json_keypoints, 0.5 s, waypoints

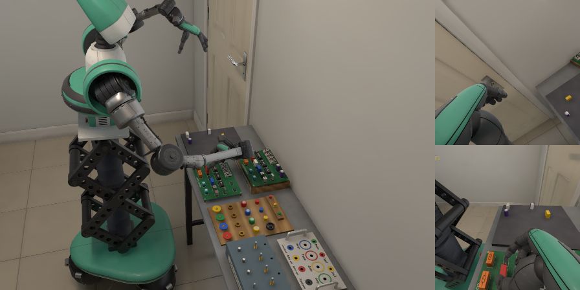R 378 -191 50, -62 10 -78, 18 98 -1, 19, tips 15 23 124, 15 71 126, 6 43 74, -10 40 66, -22 39 59. L 400 201 390, 0 0 -100, -100 0 0, 96, tips 15 12 123, 21 -106 124, 4 -106 125, -13 -107 122, -28 -104 102. Base. Camera 30 -1479 1119, 23 77 -59, 96 -27 2
{"right": {"points": [451.9, -203.1, 143.6, 374.3, -210.1, 50.1, 381.3, -171.3, 49.8], "thumb": [15.1, 22.8, 124.3], "index": [15.1, 70.9, 125.8], "middle": [6.2, 43.3, 73.9], "ring": [-10.0, 40.5, 65.6], "little": [-21.7, 38.8, 59.4]}, "left": {"points": [400.4, 201.2, 509.8, 342.1, 201.2, 389.9, 458.1, 201.2, 389.7], "thumb": [15.1, 12.0, 123.1], "index": [21.1, -105.7, 124.2], "middle": [4.0, -106.2, 125.3], "ring": [-12.5, -106.9, 121.6], "little": [-28.1, -104.4, 102.2]}, "base": [0.0, 0.0, 0.000]}

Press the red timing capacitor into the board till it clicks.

{"right": {"points": [424.9, -226.9, 165.3, 372.4, -206.8, 57.4, 397.4, -176.8, 57.9], "thumb": [15.2, 22.2, 124.3], "index": [15.0, 71.2, 125.8], "middle": [6.2, 43.3, 73.8], "ring": [-10.0, 39.9, 66.2], "little": [-21.5, 38.8, 59.5]}, "left": {"points": [399.8, 200.9, 510.0, 341.7, 200.9, 390.1, 457.7, 201.0, 390.0]}, "base": [-0.1, 0.1, 0.000]}
